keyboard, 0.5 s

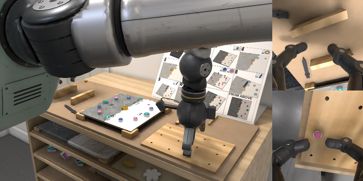R 139 420 638, 0 100 1, 32 0 95, 23, tips 0 -21 129, 23 102 130, 0 19 131, -23 102 129. L -296 373 1095, 0 100 0, 88 0 48, 33, tips 0 26 145, 23 -101 131, 0 -25 147, -23 -102 129. Base. Camera 465, 0 36 93, 100 1 0

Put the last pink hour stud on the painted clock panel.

R> a2 f14 w1 L> x1
